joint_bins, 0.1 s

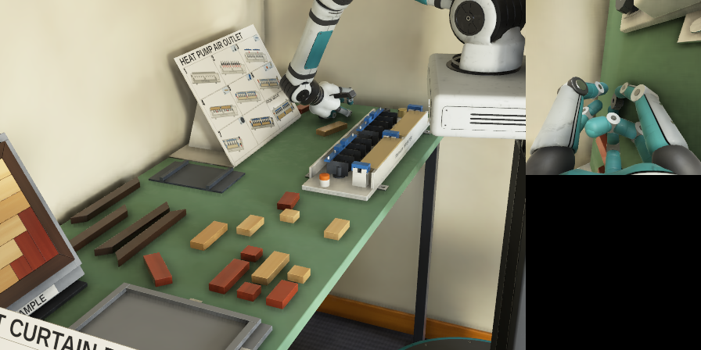R joints 40 72 79 -84 61 5, 391 -563 20, -44 -76 -47, 72 2 -70, 28, tips 0 -27 147, 17 -6 148, -12 -17 93, -11 15 148, -25 -8 146. Torso joints 741. Base. Camera 221 1479 688, 18 -90 -40, -98 -19 -3

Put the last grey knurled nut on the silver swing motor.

128 128 128 128 128 128 20 128 128 128 128 128 128 128 128 128 128 128 128 128 128 128 128 128 128 128
